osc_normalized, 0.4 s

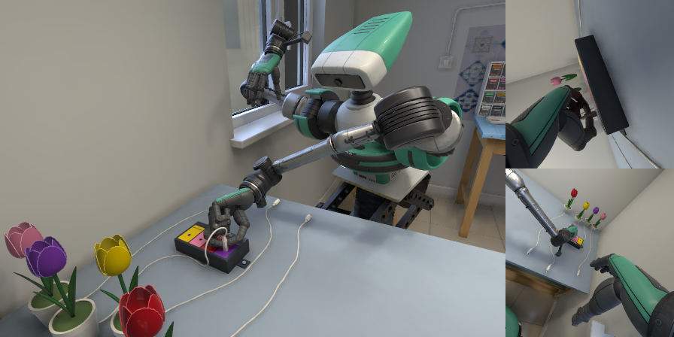R 363 -164 297, 0 0 -100, 96 29 0, 96, tips 15 -12 123, 21 106 124, 4 106 125, -13 107 122, -28 104 102. L 683 105 50, 48 76 -44, -85 53 -2, 0, tips 17 -37 105, 18 -58 108, 6 -45 62, -10 -43 56, -22 -42 51. Base. Camera 862 532 420, -48 -79 -38, -84 54 -6

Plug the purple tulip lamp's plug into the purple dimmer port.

[0.000, 0.000, 0.000, 0.000, 0.000, 0.000, -1.00, 0.000, 0.000, 0.000, 0.000, 0.000, 0.000, 0.000, 0.000, 0.000, 0.000, 0.000, 0.000, 0.000, 0.000, 0.000, 0.004, -0.004, 0.008, 0.000, 0.000, 0.000, 1.00, -0.014, 0.023, 0.023, -0.005, -0.014, 0.021, 0.000, 0.000, 0.000, 0.000, 0.000, 0.000, 0.000, 0.000, 0.000, 0.000, 0.000, 0.000]
